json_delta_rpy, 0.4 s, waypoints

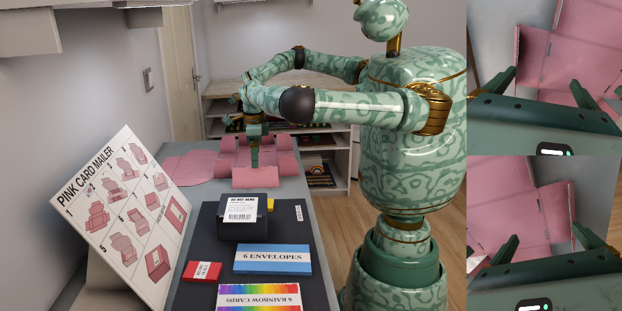R 501 -209 76, 0 3 -100, 0 -100 -3, 108. L 498 20 78, 1 -4 -100, -1 -100 4, 109. Base. Camera 463 1157 546, 9 -92 -37, -100 -7 -7

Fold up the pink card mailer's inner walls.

{"right": {"position": {"x": 0.1, "y": 29.7, "z": -44.2}, "rotation": {"roll": 1.8, "pitch": 0.5, "yaw": 0.1}, "grip": 1.00}, "left": {"position": {"x": -0.8, "y": -31.0, "z": -45.2}, "rotation": {"roll": -1.9, "pitch": 0.6, "yaw": 0.3}, "grip": 1.00}, "base": {"forward": -0.1, "left": 0.0, "turn_left": 0.0}}
